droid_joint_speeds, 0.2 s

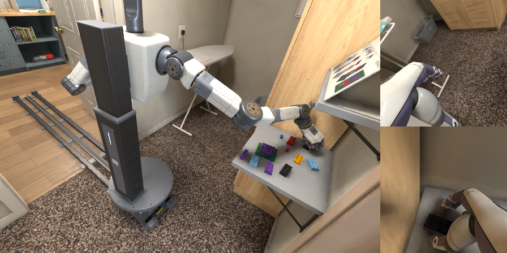R joints 4 67 6 57 30 -59 95, 411 -854 28, 38 -12 -92, -32 -95 0, 45, tips 15 17 125, 24 77 125, 6 76 125, -10 40 66, -21 39 60. L joints -31 33 22 134 59 -74 -31, 319 300 -11, 0 0 -100, -77 64 0, 96, tips 15 12 123, 21 -106 124, 4 -106 125, -13 -107 122, -28 -104 102. Torso joints 639. Camera -552 -631 610, 71 37 -60, 53 -85 10

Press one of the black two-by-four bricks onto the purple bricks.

[0.07, -0.05, -0.05, -0.08, -0.05, 0.06, -0.01, 0.62, 0.001, 0.017, 0.000, 0.000, -0.024, 0.000, 0.000, -0.019, 0.000, 0.000, 0.000, 0.000, 0.000, 0.000, 0.000, -0.01, 0.00, 0.01, 0.00, 0.00, 0.00, 0.00, 0.00, 0.000, 0.000, 0.000, 0.000, 0.000, 0.000, 0.000, 0.000, 0.000, 0.000, 0.000, 0.000, 0.000, 0.000, 0.000, 0.000]
